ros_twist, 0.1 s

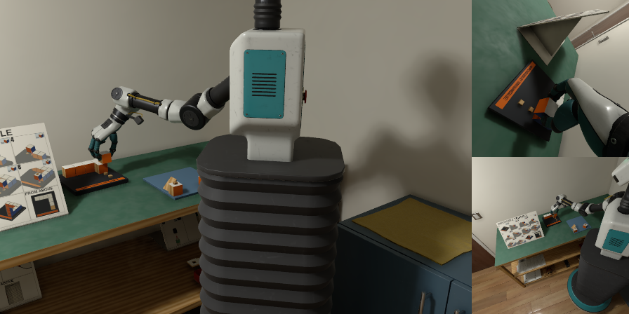R 613 -407 95, 18 -17 -97, 66 75 -1, 31, tips 15 23 124, 23 68 125, 6 69 125, -10 43 56, -22 42 51. Base. Camera -100 1121 639, 14 -94 -32, -99 -15 1

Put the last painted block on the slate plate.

twist: {linear: {x: -0.010, y: 0.010, z: -0.056}, angular: {x: 0.01, y: 0.04, z: 0.00}}
gripper: {position: 0.016}
thumb: {thumb_x: 0.000, thumb_y: 0.000, thumb_z: 0.000}
index: {index_x: 0.000, index_y: 0.000, index_z: 0.000}
middle: {middle_x: 0.000, middle_y: 0.000, middle_z: 0.000}
ring: {ring_x: 0.000, ring_y: 0.000, ring_z: 0.000}
little: {little_x: 0.000, little_y: 0.000, little_z: 0.000}
cmd_vel: {linear: {x: 0.000, y: 0.000}, angular: {z: 0.00}}
